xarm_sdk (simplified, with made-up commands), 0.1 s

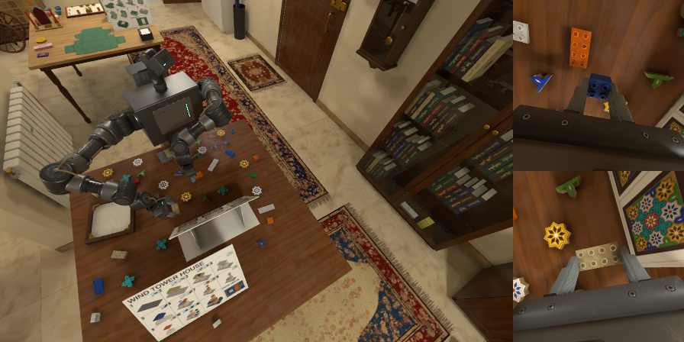R 507 -277 84, 12 45 -88, 97 -25 0, 62. L 387 -103 80, 0 0 -100, 99 -12 0, 30. Base. Camera 1101 -266 1156, -40 38 -83, 63 77 5
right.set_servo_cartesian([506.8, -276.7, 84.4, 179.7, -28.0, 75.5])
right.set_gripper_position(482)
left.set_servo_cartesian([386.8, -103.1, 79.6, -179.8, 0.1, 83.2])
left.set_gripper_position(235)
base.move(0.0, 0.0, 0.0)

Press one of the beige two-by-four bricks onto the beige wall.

right.set_servo_cartesian([505.6, -248.1, 85.7, 179.7, -28.0, 83.1])
right.set_gripper_position(406)
left.set_servo_cartesian([387.3, -102.3, 79.3, -179.8, 0.0, 83.1])
left.set_gripper_position(0)
